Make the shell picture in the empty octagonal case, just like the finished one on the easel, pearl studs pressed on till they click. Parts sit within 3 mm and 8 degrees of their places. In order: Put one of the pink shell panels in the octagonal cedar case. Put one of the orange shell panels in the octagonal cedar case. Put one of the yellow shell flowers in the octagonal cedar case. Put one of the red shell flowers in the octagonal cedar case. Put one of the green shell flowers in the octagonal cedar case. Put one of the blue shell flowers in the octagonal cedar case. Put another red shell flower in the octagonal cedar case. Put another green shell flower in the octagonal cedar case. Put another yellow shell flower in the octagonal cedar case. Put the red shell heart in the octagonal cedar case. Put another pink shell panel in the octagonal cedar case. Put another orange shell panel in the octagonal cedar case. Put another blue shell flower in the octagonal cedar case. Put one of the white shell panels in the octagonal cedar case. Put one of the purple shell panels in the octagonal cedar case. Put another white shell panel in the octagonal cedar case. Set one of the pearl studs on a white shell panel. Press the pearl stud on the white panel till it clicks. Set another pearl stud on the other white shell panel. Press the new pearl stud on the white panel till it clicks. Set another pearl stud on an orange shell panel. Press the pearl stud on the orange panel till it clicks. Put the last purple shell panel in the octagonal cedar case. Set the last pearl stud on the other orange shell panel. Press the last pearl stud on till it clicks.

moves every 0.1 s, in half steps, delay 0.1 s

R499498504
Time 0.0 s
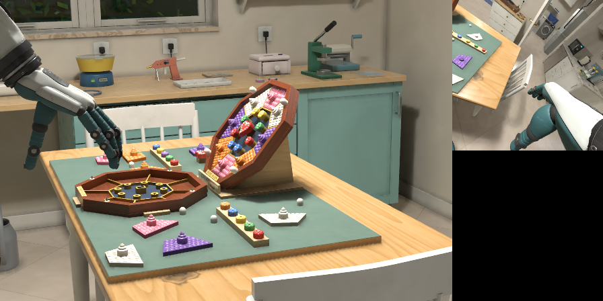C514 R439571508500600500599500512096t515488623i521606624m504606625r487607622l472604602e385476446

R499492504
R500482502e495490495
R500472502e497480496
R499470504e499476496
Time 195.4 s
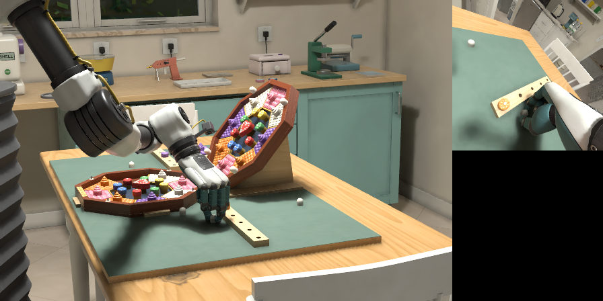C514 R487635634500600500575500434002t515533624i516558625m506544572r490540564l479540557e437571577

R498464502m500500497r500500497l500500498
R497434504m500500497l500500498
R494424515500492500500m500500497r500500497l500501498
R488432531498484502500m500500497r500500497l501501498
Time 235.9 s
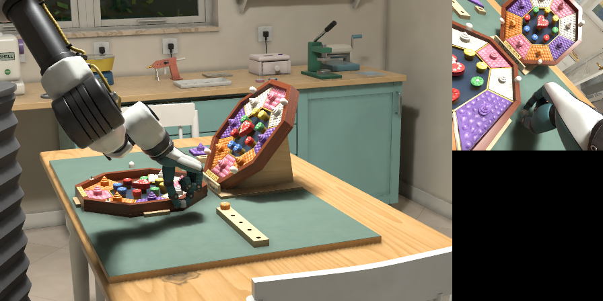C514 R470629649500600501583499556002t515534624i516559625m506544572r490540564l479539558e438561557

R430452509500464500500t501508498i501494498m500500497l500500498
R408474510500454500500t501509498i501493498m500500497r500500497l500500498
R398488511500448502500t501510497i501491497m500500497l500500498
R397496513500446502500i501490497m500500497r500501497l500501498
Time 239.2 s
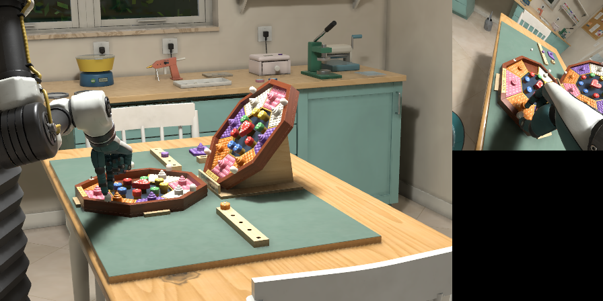C514 R428623653500600500519500598012t515528624i515566626m507544568r490541561l478540554e410570551

Rm499501504r500500502l500500503
R498498502r500500502l500500502
Rt500504501i500494500m500500504r500499504l500500503
Rm500499503
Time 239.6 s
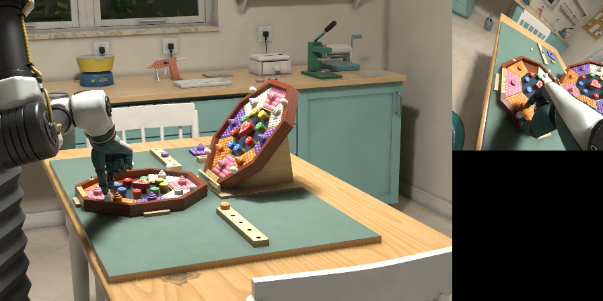C514 R428623653500600500519500598012t515528624i515566626m506545571r490541563l478540558e410570551

R500496502t500504500i500494500
Rt500506500i501493500
Rt500506500i501494500
Rt500505500i501493500
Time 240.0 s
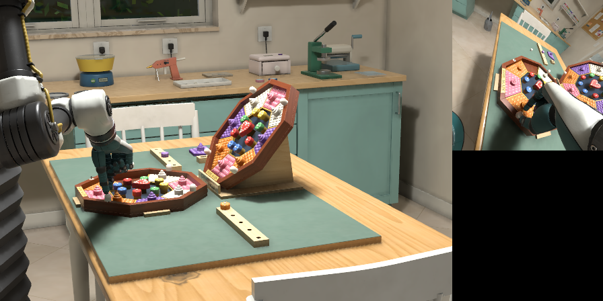C514 R428623653500600500519500598000t515535625i516557626m506543574r490540566l479539560e411570551

R497500504t500506499i501494499
R497506504t500506499
R498510502t500505500
R498510502t500501499i500498499
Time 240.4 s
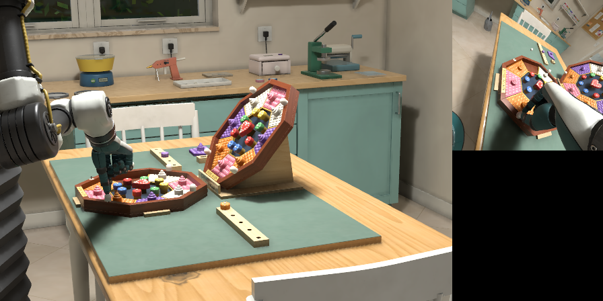C514 R428624653500600500519500598000t515540625i517552626m506544574r490540566l479539560e410571551

R498510502t501504498i501494498m500500498r500501498l500500498
R498512502t501506498i501491498m500500497r500500497
R498514502t501512496i502487496m500500497l501500497
R498518500t502515495i503485494m500500497r500500497
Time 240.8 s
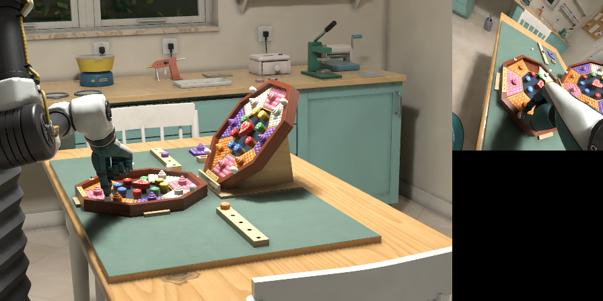C514 R428625654501600501519499598000t514540624i517551625m506544572r490540564l478540558e409571552

R498522500m500500497r500500497l501501498
R498528498m500500497l501500498
R498532498t502514495m500500497r500500497l500500498
R499498504500500500500
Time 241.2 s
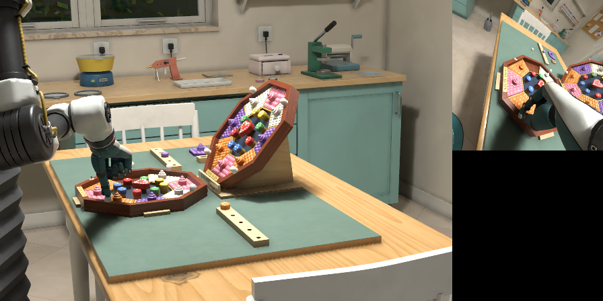C514 R428626653501600501519499598000t512542623i523547624m506544568r490540561l479540555e408571552

R501498504498500502500m500500497r500501497l500500498
R503500506
R501502504500500500500t504506498i496497499m500500497l500501498
Rt504504499i496499500m500501500r499502500
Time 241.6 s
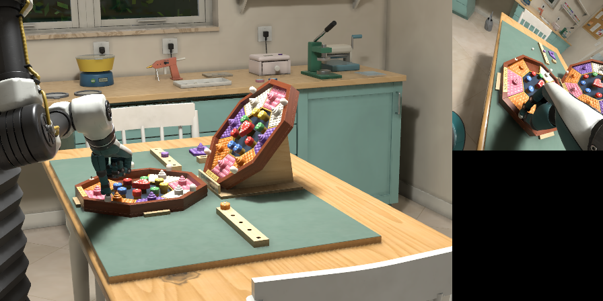C514 R428625653500600500519500598000t512543623i522544623m506544565r490541558l479540554e409571552

Rm500500501r499501501l500501500
Rt505505499m500500503l500500501
R502490498498500500500r500500502
R500470498l501499501
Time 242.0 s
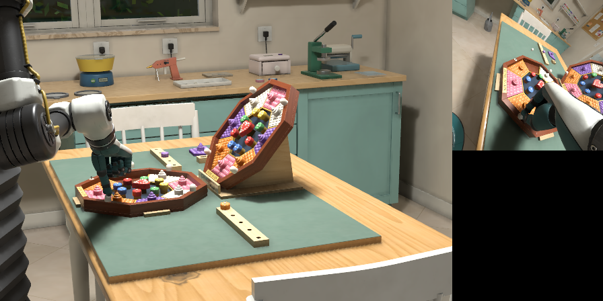C514 R428624654500600500519500598000t509541623i518546624m506544567r490542559l478541554e410571552

R498464502t506504500i499501500m500500502r500499502l501499502
R496478501m500500503r500499503l501499503
Rm500500504r500499503
Rt506502500i499504501m500500504r500500503l500500503
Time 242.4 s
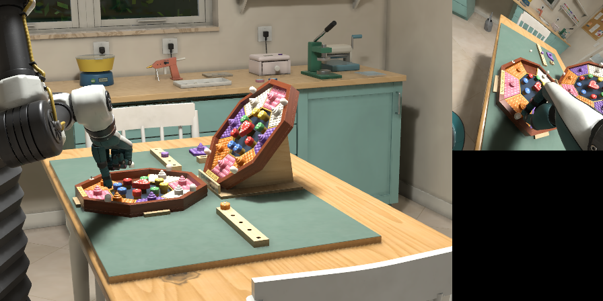C514 R428620653500600500519500598000t509541624i518546624m506544570r490541562l479539556e412570551

Rt506501500m500500503r500500503l500500502
Rm500500502l500500502
Rm500500502
Rt506503500
Rt506502500
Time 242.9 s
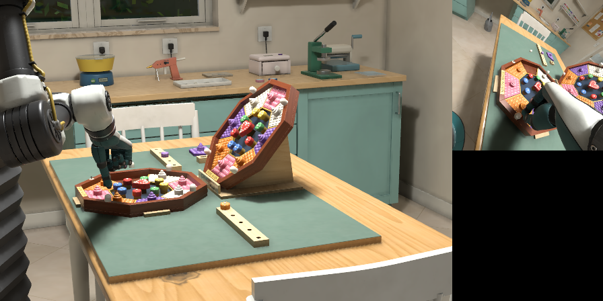C514 R428620653500600500519500598000t509540624i518547624m506544573r490541565l478539559e412570551

Ri500504501
Rt505501500i500505501r500500501
hold
hold
Ri500504501
hold
hold
hold
Rt504500500i500504501
hold
hold
Rt504501500r500500499
Ri500504501m500500499
hold
hold
Ri500504501m500500499r500500499l500500499
hold
hold
hold
Ri500504501l501500500
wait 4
Rt503501499i500505501
hold
hold
Rt503502499i501503500m500500499r500500499l500500499
R502496502m500500498
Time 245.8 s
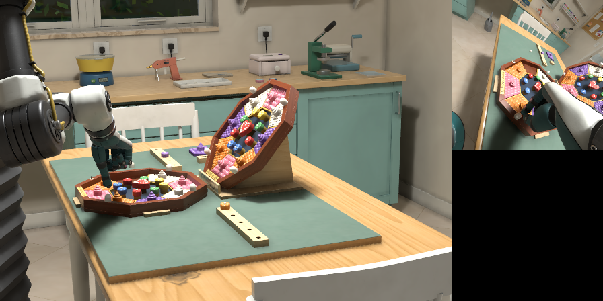C514 R428620653500600500519500598000t510541623i519547624m506544573r490541564l479539558e412570551

R512492504500502500500t503496501i501508502m500500499
R524488505t503485502i500519503m500500502r500500501l500500501
R541490508500504500500t502480501i499527502m500500503r500500502l500500502
R551494509500504500500t501484501i498523501
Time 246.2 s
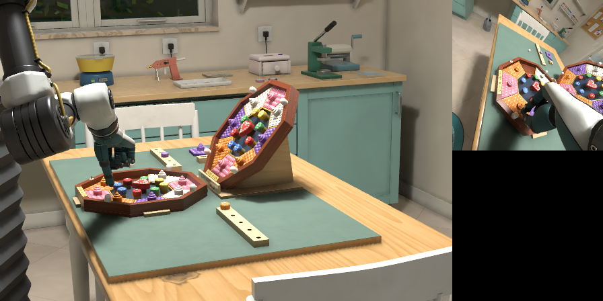C514 R432619654500600500520500598001t512533624i520555627m506544572r490540564l479539558e423565551

R545496508500504500500t501492500i498512498
R531498506500504500500r500500501
R514498504t501500500i498499499
Rt501501500
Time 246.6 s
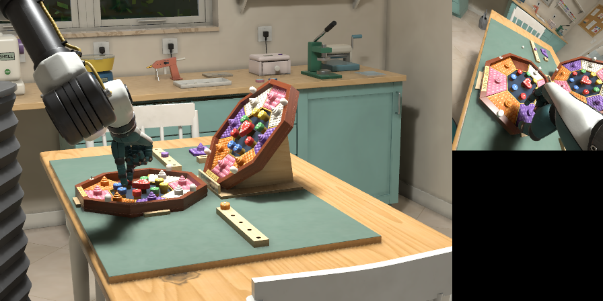C514 R440619655499600500523500597021t513522624i518572626m506544574r490540566l478539559e435559552

R498498502
Ri499499500
hold
hold
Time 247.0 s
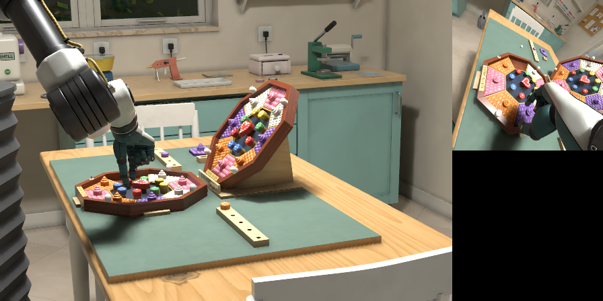C514 R441619655500600500523500597020t514523624i516571626m506544574r490540566l478539559e436558552

Rt501501500
Ri499499499
R498500502
Ri499500500
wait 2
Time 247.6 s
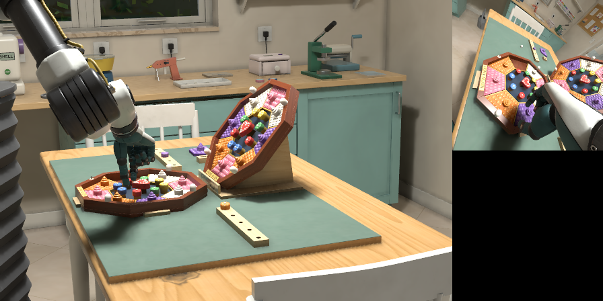C514 R441619654500600500523500597019t515523624i515571626m506544574r490540566l478539559e436558552

hold
Rt500499501i500502501m500500502
Rt500491502i501511502m499501514
Rt500478502i503522501m498513534
Rt500470499i507528498m498542547
Rt500473497i506524497m499554537
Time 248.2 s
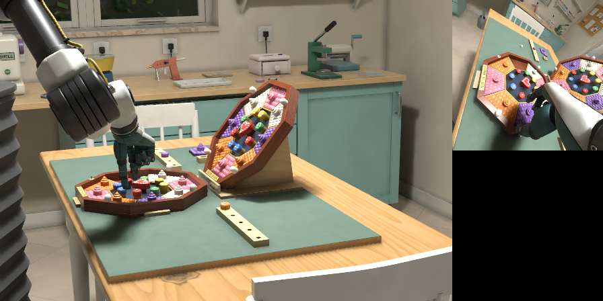C514 R441619654500600500523500597054t515504626i518592627m504555608r490540566l478539559e436558552

Ri506514497m502547518
Rm502529503
Rm502513499
hold
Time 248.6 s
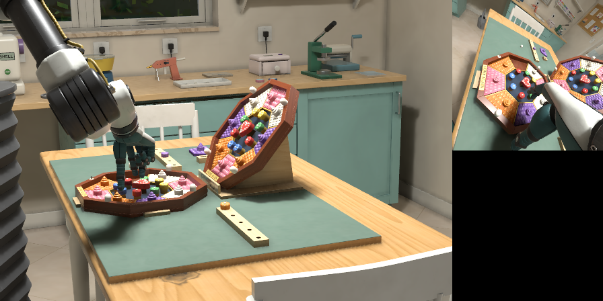C514 R441619654500600500523500597096t515488623i524605624m506603626r490540566l478539559e436558552

B502501500
B507503502
B513506503
B520510505
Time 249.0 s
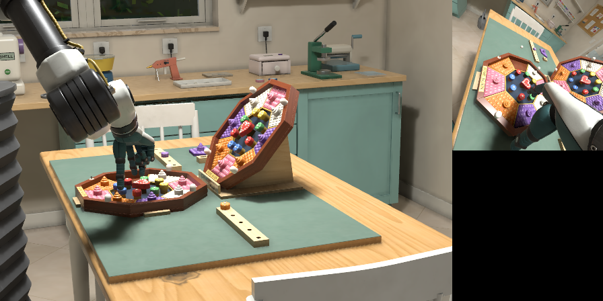C514 R440619656500600501523500597096t515488623i524606624m506606625r490540566l478539559e435558553

B527513507
R495498507 B533516508
B538518509
B542520510
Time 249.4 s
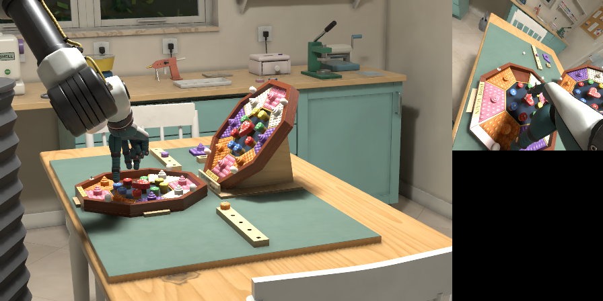C514 R435619672500600500521500598096t515488623i524606624m506606625r490540566l478539559e432559567

B546522511
B548524512
B550525513
B553526514
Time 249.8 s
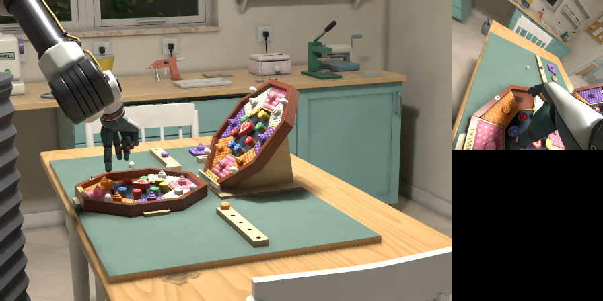C514 R426619697500600500517500598096t515488623i524606624m506606625r490540566l478539559e428559591

B554526513
B554526513
B552525513
B549524513
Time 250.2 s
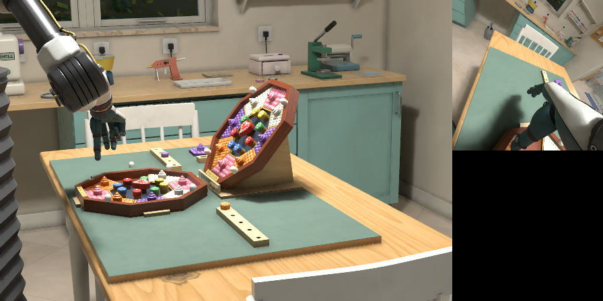C514 R415619726500600500513500599096t515488623i524606624m506606625r490540566l478539559e421558619

B548523512
B544521511
B539519510
B535517508
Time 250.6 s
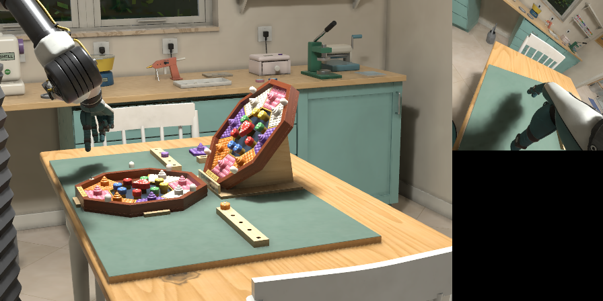C514 R403619752500600500509500600096t515488623i524606624m506606625r490540566l478539559e413558649

B529513507
B523511506
B517508504
B510505502
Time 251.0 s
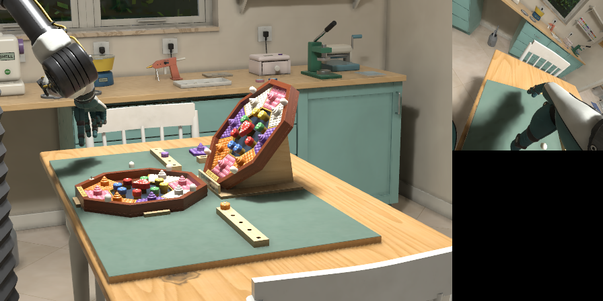C514 R397619765500600500508500600096t515488623i524606624m506606625r490540566l478539559e409558662

hold
hold
hold
hold
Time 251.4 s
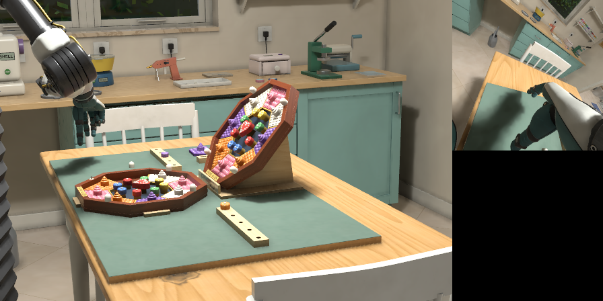C514 R397619765500600500507500600096t515488623i524606624m506606625r490540566l478539559e409558663

hold
hold
hold
hold
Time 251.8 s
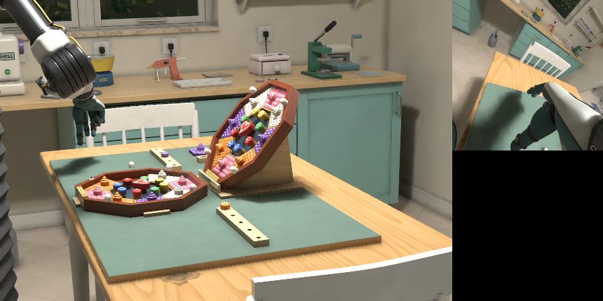C514 R397619765500600500507500600096t515488623i524606624m506606625r490540566l478539559e408558663

hold
R519498509500508500500t500506501i500490501m500492500
R544496518500516500500t500511501i500484501m500488500
R573498528500526500500t500515501m500488500
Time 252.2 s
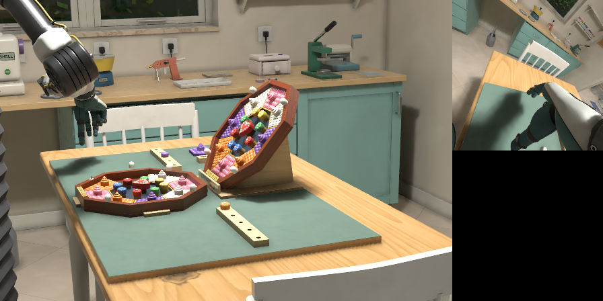C514 R401618766500600500513500599089t515493624i524596625m506600625r490540566l478539559e413555665

R590498534498530498500t500513500i500488500m500488500
R598498537498532498500t500512500i500488500m500488500
R600496538500530498500t500513500i500488500m500488500
R598498535502526500500t500513500i500488500m500488500
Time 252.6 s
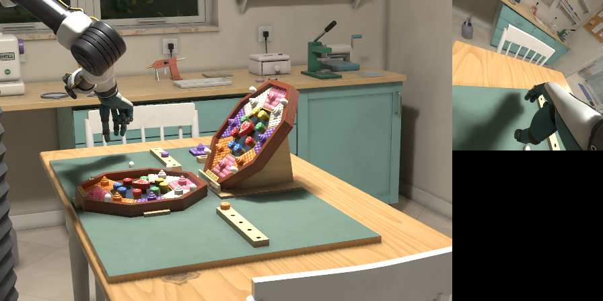C514 R418619772500600500531501595062t515507624i524583625m506587625r490540566l478539559e423547672

R600498536500520500500t500511500i500495500m500488500
R600496536500514498500t500508500i500495500m500490500
R598496535t500502500i500497500m500495500
R598498535500498498500t500502500m500497500
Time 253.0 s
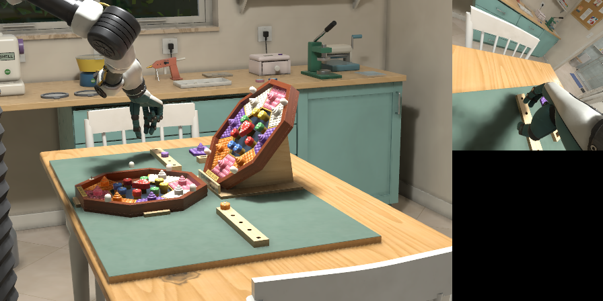C514 R442619780500600500543500590037t515520624i524573625m506573625r490540566l478539559e432539683

R598496535500492500500t501502500
R596496533500486500500t501507499i500496499m500496499r500500498l501500499
R593498531500480498500t500502500i500498500m500499500r500499500l501500500
R583504529500478498500i500500501m500501500r500499500
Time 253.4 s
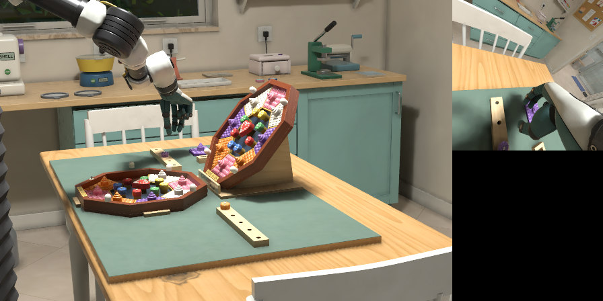C514 R462619787499600500535500594030t515525624i524570625m506570625r490540565l479539559e432541692

R573514526500478498500i500502501r500500501l500500501
R562522522500478498500t500498500i500501500
R542532516500484498500t500499500
R521534509500490498500
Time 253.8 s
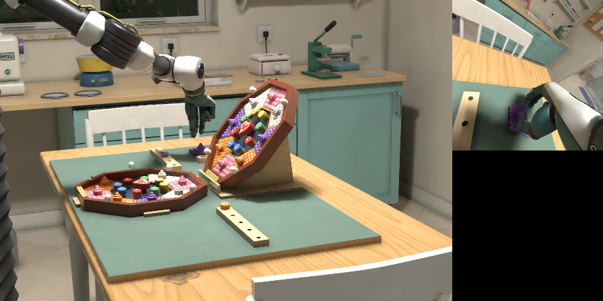C514 R476624792499600500522500598034t515522624i524571626m506572625r490540566l479539560e428549705

R506524503
R500506500500498498500
hold
hold
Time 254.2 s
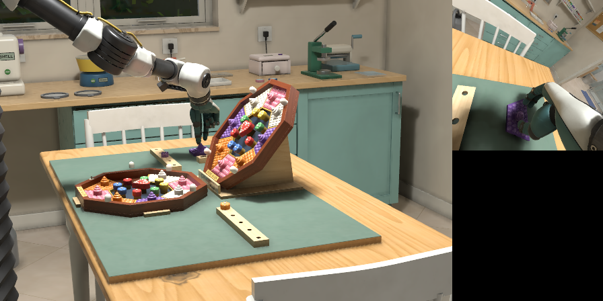C514 R477627792500600500520500598034t515522624i524571625m506572625r490540566l479539560e426552709

hold
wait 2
R496492497
R497492496
hold
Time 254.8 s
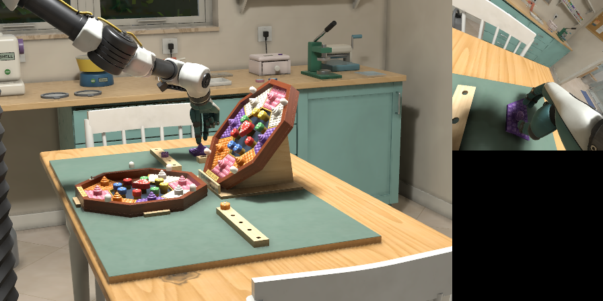C514 R477627792500600500520500598034t515522624i524571625m506572625r490540566l479539560e426552708

hold
hold
R496512499t500505500i500495500m500495500
R496528499
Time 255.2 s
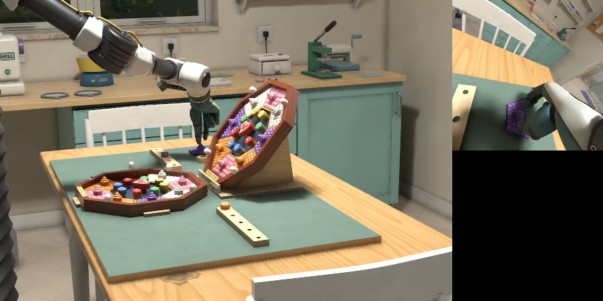C514 R477627792500600500520500598034t515522624i524571625m506572625r490540566l479539560e426551708

R494532501t500505500i500495500
R496520501t500504500i500495500m500495500
R496508499498498500500t500504500i500495500
Rt500504500i500495500m500495500
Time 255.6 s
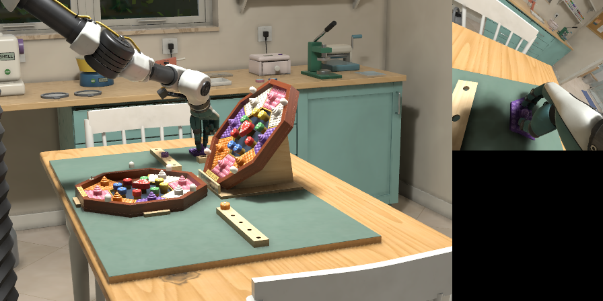C514 R477633792500600500520500598023t515528624i524565625m506566625r490540566l479539560e423555712

R496496497500500500500t500504500i500494500m500495500
Rt500504500i500494500m500495500
Rt500501500i500499500m500499500
R496496499t500506498i499498499m500498499r500500499l500500499
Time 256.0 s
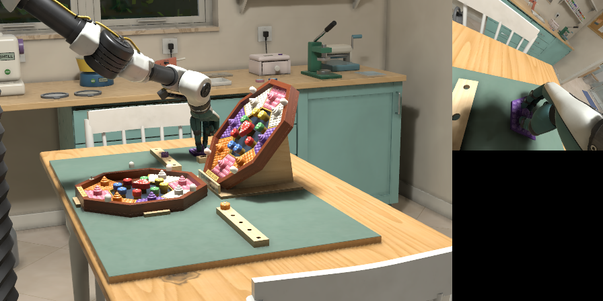C514 R477633792500600500519500598015t515530625i524560626m506561626r490540566l479539560e423555713

Rt501511497i499496498m500497498r500500497l500500497
R496490499t501514495i499494497m500495497
R498462500t501513496r500500497l501500497
R496432497500498500500i499493498m499493498r500500497l501501498
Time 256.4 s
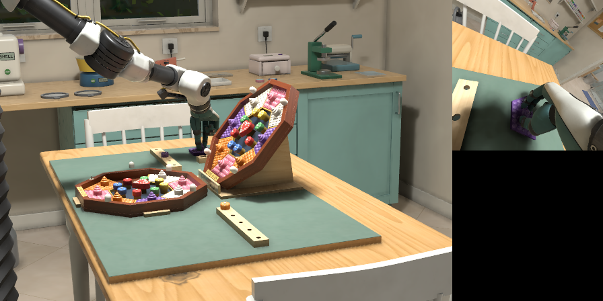C514 R477631792500600500519500598013t515532624i524560625m507562625r490540563l479539557e424554711

R481424489500486500500r500500497l501501498
R460440481500472500500r500500497l500500498
R441462474500458500500r500500497l500500498
R429478470500450500500
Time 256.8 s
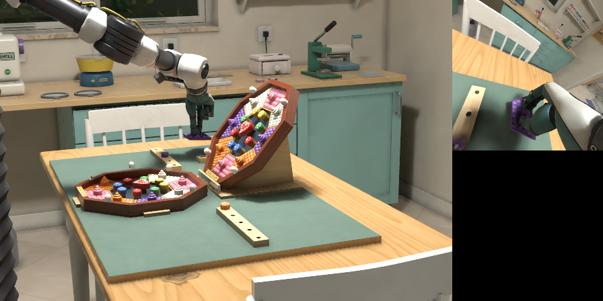C514 R472620790500600500506500600013t515532624i524560626m506561625r490540560l479540554e431545703

R426490468500446500500r500501497l500501498
R426494468500444502500
R426496468500444502500
R426494468500444500500r499501499l500501499
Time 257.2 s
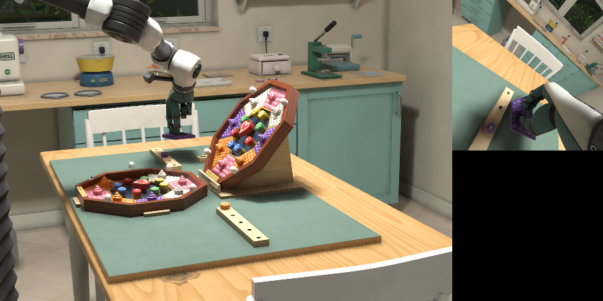C514 R455619783500600500464500593013t515532624i524560626m506561625r490541557l478541552e437531697

R426496468500444500500
R428496468500444502500
R428496468500444502500i498493498m500494497r500502499l500500499
R428494468500444500500
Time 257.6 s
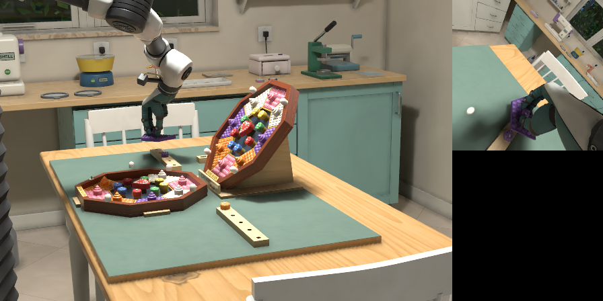C514 R441619776500600500431500573013t515532624i524560626m506561625r490542556l478542551e439526697

R426496468500444500500
R426496468500444500500
R428496468500446502500
R430496468500446500500
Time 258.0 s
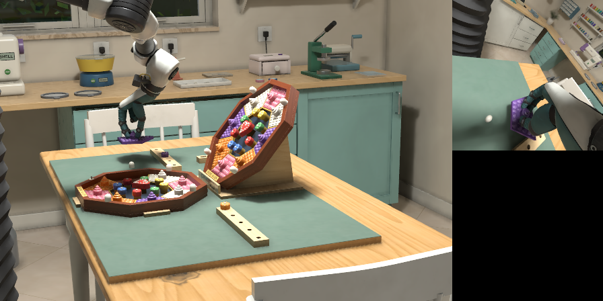C514 R426618769500600500409500540013t515532624i524560626m506561625r490543556l478542551e438527696

R443496474500456500500
R458496482498468500500
R477496491498484500500
hold
